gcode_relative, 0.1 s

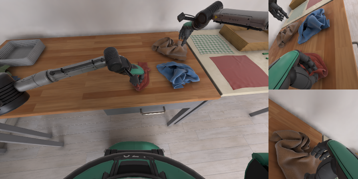R 730 -299 919, 8 -1 -100, 99 -8 9, 50, tips 15 15 125, 21 79 125, 4 79 125, -13 80 122, -28 82 110. L 452 -10 842, -3 4 -100, -62 79 5, 3, tips 16 -41 122, 21 -59 125, 4 -59 124, -13 -56 122, -27 -58 109. Base. Head 0 49. Camera 137 0 1266, 55 0 -84, 0 -100 0

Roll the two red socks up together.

T1 G91 G1 X0.0 Y0.0 Z0.0 A0.0 B0.0 C0.0 S49.9
T2 G91 G1 X1.1 Y-2.3 Z2.2 A2.0 B1.8 C1.3 S0.0
T2 M100 (index) -0.6 1.2 0.3
